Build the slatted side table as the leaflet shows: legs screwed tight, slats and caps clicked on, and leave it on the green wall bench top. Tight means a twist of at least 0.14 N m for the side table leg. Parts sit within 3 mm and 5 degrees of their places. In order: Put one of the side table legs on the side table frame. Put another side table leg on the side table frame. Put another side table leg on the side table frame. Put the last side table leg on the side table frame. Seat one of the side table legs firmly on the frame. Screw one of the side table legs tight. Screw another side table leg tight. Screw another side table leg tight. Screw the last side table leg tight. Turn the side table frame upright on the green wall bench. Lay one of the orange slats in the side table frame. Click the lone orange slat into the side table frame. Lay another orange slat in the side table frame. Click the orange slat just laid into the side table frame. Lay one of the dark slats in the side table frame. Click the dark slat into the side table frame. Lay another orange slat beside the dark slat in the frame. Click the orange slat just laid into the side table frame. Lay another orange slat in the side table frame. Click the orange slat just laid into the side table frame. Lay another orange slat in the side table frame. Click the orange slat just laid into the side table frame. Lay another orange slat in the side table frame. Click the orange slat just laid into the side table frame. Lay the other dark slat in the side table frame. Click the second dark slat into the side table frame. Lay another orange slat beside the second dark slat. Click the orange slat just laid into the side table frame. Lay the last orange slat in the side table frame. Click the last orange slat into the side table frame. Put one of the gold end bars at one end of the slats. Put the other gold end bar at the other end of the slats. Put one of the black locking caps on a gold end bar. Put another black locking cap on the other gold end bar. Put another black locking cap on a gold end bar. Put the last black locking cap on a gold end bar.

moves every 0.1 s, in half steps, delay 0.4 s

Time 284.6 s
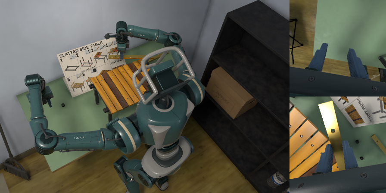C554 R478787528500600500502500600021e553751529 L385790433500600500584500554042e412745364

R426510392499564501500
R429518395500560500500
R435522401500552500500
R449528417500540500500
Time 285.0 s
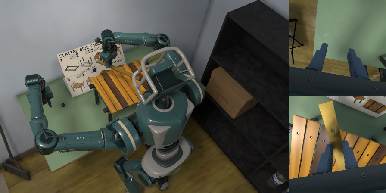C554 R461785506500600500551500586021e535747520 L385790433500600500584500554042e412745364

R464530437499528501500
R481526465499514501500
R490520485
hold
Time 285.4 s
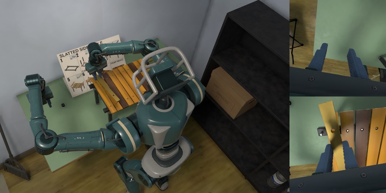C554 R447789484501600500581500559021e519747507 L385790433500600500584500554042e412745364

R500504500
hold
hold
R499502499
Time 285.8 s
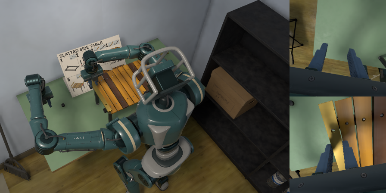C554 R443794478500600500586500551021e513749502 L385790433500600500584500554042e412745364

R499506499500502500500
R499510499
R500514500
R500516500
R500518500
